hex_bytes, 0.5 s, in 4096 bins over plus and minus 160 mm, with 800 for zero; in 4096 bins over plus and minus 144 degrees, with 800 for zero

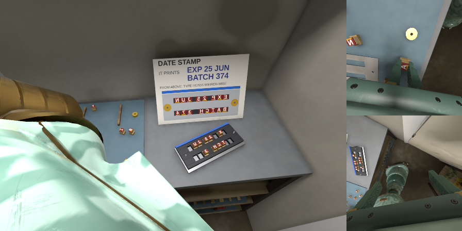R 453 136 25, 1 100 1, 69 0 -72, 110. L -451 604 230, -1 100 -1, 6 -1 -100, 15. Base. Head 46 51. Camera 669, 0 77 63, 100 0 0

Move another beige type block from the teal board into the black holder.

7FC7FF7FF800800800000EC16F27388037FF7B9FFE800800800800800
